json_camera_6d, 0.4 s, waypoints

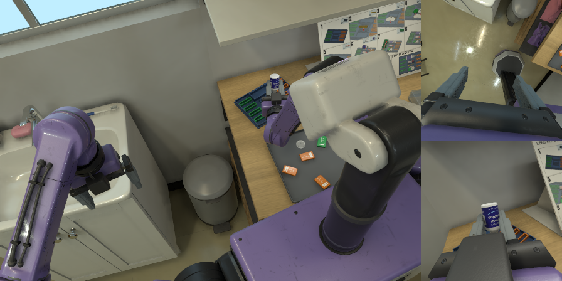R 222 -193 1195, 6 -81 58, 99 -3 -15, 31. L -205 107 724, 14 56 82, 91 -40 12, 94. Base. Camera 1827, -14 -56 -82
{"right": {"position": [0.222, -0.193, 1.195], "rotation": [-0.138, -0.585, -0.799, 0.988, -0.029, -0.149], "gripper": 0.031}, "left": {"position": [-0.205, 0.107, 0.724], "rotation": [-0.392, -0.727, 0.564, 0.909, -0.400, 0.116], "gripper": 0.094}, "base": [0.000, 0.000, 0.000]}

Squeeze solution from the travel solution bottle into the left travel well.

{"right": {"position": [0.223, -0.193, 1.195], "rotation": [-0.132, -0.587, -0.799, 0.989, -0.025, -0.144], "gripper": 0.001}, "left": {"position": [-0.206, 0.106, 0.724], "rotation": [-0.400, -0.722, 0.565, 0.906, -0.406, 0.122], "gripper": 0.094}, "base": [0.000, 0.000, 0.000]}
